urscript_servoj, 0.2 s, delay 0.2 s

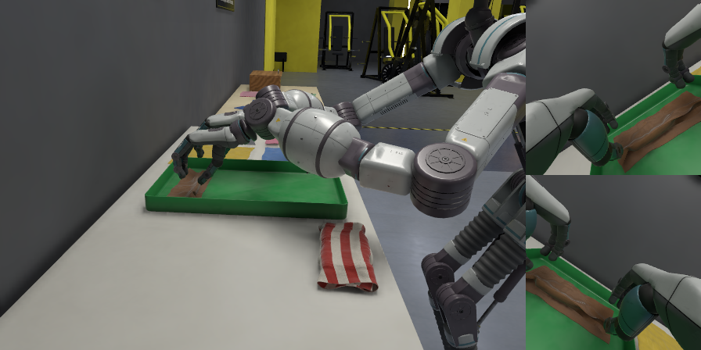R joints 79 14 -56 89 5 -71 54, 900 79 80, 38 3 -93, 92 7 38, 30, tips 22 33 153, 30 83 155, 6 83 155. L joints 75 47 -50 96 25 -53 46, 903 278 81, 38 -1 -93, -93 2 -38, 31, tips 21 -32 153, 30 -83 154, 6 -83 154. Torso joints 451. Base. Camera 639 1406 465, 7 -95 -32, -100 -8 2
servoj([1.3793, 0.2473, -0.9804, 1.5509, 0.0848, -1.2369, 0.9388]) # right
rq_move(191) # right
set_thumb([0.022, 0.033, 0.153]) # right
set_index([0.030, 0.083, 0.155]) # right
set_middle([0.006, 0.083, 0.155]) # right
servoj([1.3079, 0.8194, -0.8654, 1.6795, 0.4379, -0.9320, 0.8085]) # left
rq_move(189) # left
set_thumb([0.021, -0.032, 0.153]) # left
set_index([0.030, -0.083, 0.154]) # left
set_middle([0.006, -0.083, 0.154]) # left
set_torso([0.451])
set_base([0.000, 0.000, 0.0000])

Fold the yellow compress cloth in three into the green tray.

servoj([1.4617, 0.2028, -0.9323, 1.4587, 0.2734, -1.3419, 0.8312]) # right
set_thumb([0.021, 0.033, 0.154]) # right
set_middle([0.006, 0.084, 0.154]) # right
servoj([1.4263, 0.7801, -0.8866, 1.5961, 0.6399, -1.0775, 0.6803]) # left
set_base([0.000, 0.000, -0.0002])
